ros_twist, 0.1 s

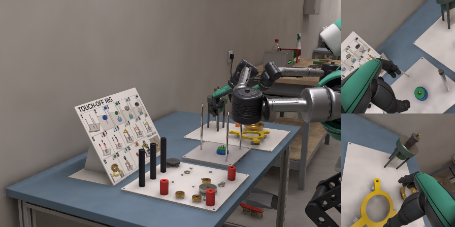R 487 -263 137, 0 0 -100, 83 -56 0, 96, tips 15 -12 123, 21 106 124, 4 106 125, -13 107 122, -28 104 102. L 520 9 174, -1 -2 -100, -99 17 1, 63, tips 15 -8 124, 24 -86 125, 6 -86 125, -10 -41 63, -22 -40 56. Base. Camera -87 1592 587, 46 -86 -24, -88 -47 1

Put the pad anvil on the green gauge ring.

right_twist: {linear: {x: 0.000, y: 0.000, z: 0.000}, angular: {x: 0.00, y: 0.00, z: 0.00}}
right_gripper: {position: 0.096}
right_thumb: {thumb_x: 0.000, thumb_y: 0.000, thumb_z: 0.000}
right_index: {index_x: 0.000, index_y: 0.000, index_z: 0.000}
right_middle: {middle_x: 0.000, middle_y: 0.000, middle_z: 0.000}
right_ring: {ring_x: 0.000, ring_y: 0.000, ring_z: 0.000}
right_little: {little_x: 0.000, little_y: 0.000, little_z: 0.000}
left_twist: {linear: {x: -0.038, y: 0.160, z: 0.157}, angular: {x: -0.07, y: 0.05, z: -0.04}}
left_gripper: {position: 0.064}
left_thumb: {thumb_x: 0.000, thumb_y: 0.000, thumb_z: 0.000}
left_index: {index_x: 0.000, index_y: 0.000, index_z: 0.000}
left_middle: {middle_x: 0.000, middle_y: 0.000, middle_z: 0.000}
left_ring: {ring_x: 0.001, ring_y: -0.005, ring_z: 0.014}
left_little: {little_x: 0.000, little_y: 0.000, little_z: 0.000}
cmd_vel: {linear: {x: 0.000, y: 0.000}, angular: {z: 0.00}}
